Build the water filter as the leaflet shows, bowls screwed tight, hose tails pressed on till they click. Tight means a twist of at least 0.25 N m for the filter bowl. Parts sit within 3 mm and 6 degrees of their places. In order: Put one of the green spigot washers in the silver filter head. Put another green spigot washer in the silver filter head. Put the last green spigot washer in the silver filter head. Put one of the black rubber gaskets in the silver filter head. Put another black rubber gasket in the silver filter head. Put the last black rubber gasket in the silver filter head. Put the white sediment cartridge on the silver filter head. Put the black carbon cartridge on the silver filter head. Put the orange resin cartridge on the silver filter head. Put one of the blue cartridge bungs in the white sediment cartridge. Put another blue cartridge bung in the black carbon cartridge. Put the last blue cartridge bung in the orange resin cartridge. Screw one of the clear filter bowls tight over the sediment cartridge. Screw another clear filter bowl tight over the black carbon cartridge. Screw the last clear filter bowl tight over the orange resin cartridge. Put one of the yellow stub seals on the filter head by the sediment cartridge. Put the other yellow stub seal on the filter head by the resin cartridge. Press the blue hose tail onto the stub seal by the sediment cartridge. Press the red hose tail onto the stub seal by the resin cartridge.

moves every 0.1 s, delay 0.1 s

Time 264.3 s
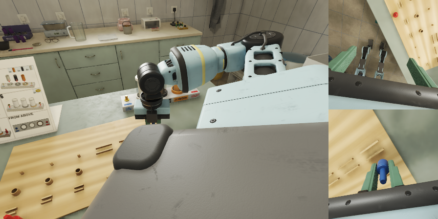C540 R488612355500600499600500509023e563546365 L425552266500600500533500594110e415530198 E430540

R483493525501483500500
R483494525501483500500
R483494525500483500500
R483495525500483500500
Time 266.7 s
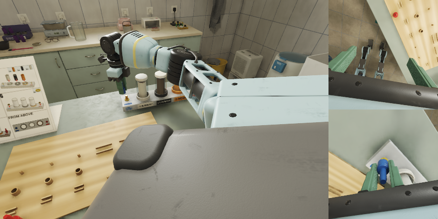C540 R450608410500600500522500597023e515558368 L426551266500600500533500594110e416530198 E430540

R511505497
R509506498499500501500
R503506500
R500506500
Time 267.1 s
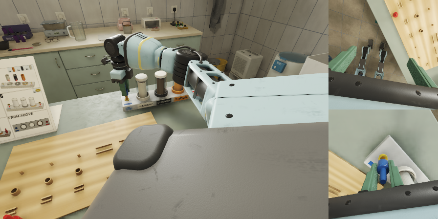C540 R454610410499600500522500597023e519559369 L426551266500600500533500594110e416530198 E430540

R500506500
hold
R500501500
hold
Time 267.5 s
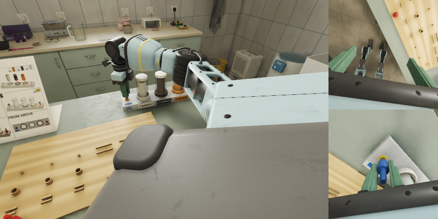C540 R454612410500600500522501597023e519559369 L426551266500600500533500594110e416530198 E430540

hold
R500504500
R500508500
R500509500
R500508500
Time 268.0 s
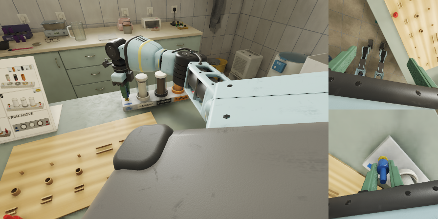C540 R454614410500600500522501597023e519560369 L426551266500600500533500594110e416530198 E430540

R500506500
R500505500
R500505500
R500506500
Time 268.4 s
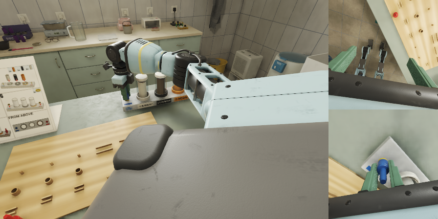C540 R454616410499600500522500597023e519561369 L426551266500600500533500594110e416530198 E430540

hold
hold
R500504500
R500502500
R500501500
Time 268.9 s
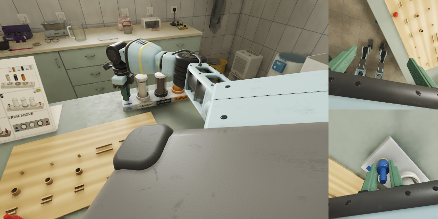C540 R454616410499600500522500597023e519561369 L426552266500600500533500594110e416530198 E430540

R500500500
hold
hold
R499499500
R499498500
R499498500500500500500
hold
hold
R500500500
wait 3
R500500500500500500515
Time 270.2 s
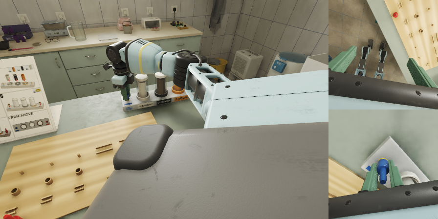C540 R454616410500600500522500597023e519561369 L426551266500600500533500594110e416530198 E430540

R500500500500500500511
hold
hold
hold
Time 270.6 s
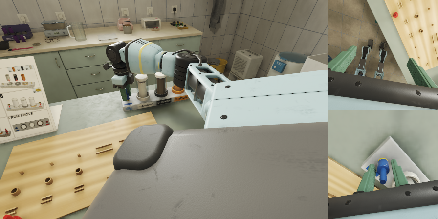C540 R454616410499600500522500597034e519561369 L426551266500600500533500594110e416530198 E430540

hold
R500489500
R499476500
R498464497
R496459491
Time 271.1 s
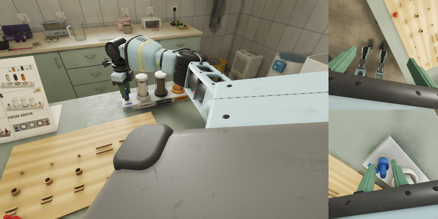C540 R454609409499600500522500597034e519558369 L426551266500600500533500594110e416530198 E430540

R490468475500502500500
R484482459500505500506
R481491451500507499500
R480496449500508499500e495500499
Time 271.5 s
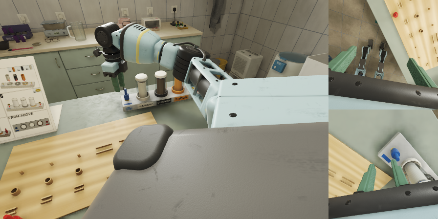C540 R449596396499600501527500596039e520556370 L426551266500600500533500594110e416530198 E430540

R480499449499509500500e492500499
R480499449499509500500
R481501449500509500500
R480501449500509500500
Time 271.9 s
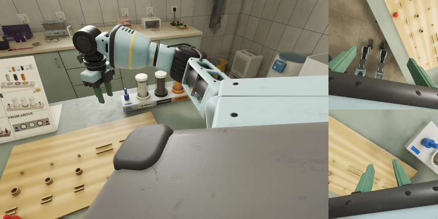C540 R441595373500600501540499592040e515557369 L426551266500600500533500594110e416530198 E430540

R480502449499509500500
R480502449499509500500
R481502449499509500500e474503491
R481503449500509500500e471503489
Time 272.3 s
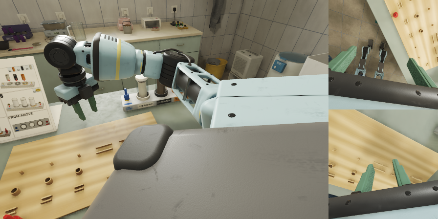C540 R432596351500600500552500585040e504560365 L426551266500600500533500594110e416530198 E430540

R480503449500509500500e469504487
R480504449500509500500e469500486
R480503450500509500500e469495484
R481504450500509500500e468498481
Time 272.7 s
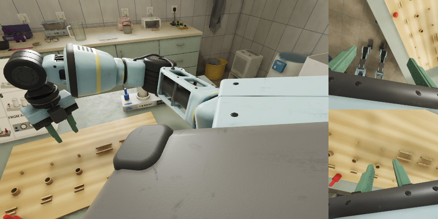C540 R424598328500600501564500577040e490560358 L426551266500600500533500594110e416530198 E430540

R481505450500509500500e468503478
R481506450499509500500e467505475
R481506450499509500500e468505473
R482507450500508501500e469504470
